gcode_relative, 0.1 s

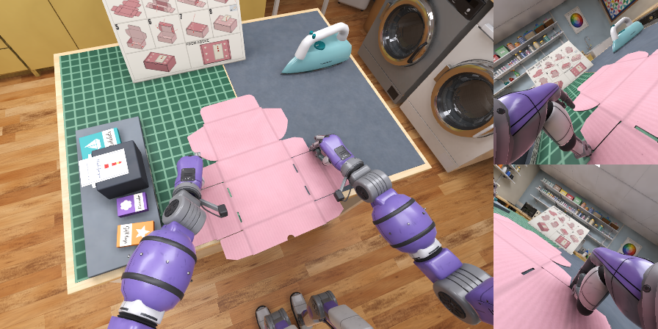R 527 -137 10, 57 11 -82, 80 16 58, 0, tips 22 44 81, 18 46 124, 6 44 75, -10 40 66. L 543 232 31, 35 -8 -93, -91 21 -36, 53, tips 16 -1 124, 15 -93 126, 6 -44 74, -10 -40 66. Base. Camera 222 236 719, 40 -19 -90, -32 -95 6

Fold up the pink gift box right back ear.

T1 G91 G1 X-12.1 Y-1.3 Z0.0
T2 G91 G1 X-6.7 Y-1.1 Z0.2 A0.0 B0.0 C0.0 S56.6
